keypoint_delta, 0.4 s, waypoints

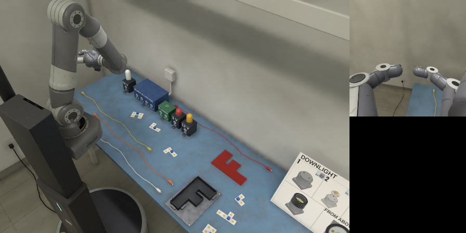R -523 821 1279, -87 12 47, 48 18 86, 20, tips 0 -23 158, 30 124 157, 0 21 160, -30 124 157. Base. Camera 1324, 0 71 71, 100 1 0

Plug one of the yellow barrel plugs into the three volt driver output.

R492557509508578424501593433t500500499i500501500m500500500r500501500
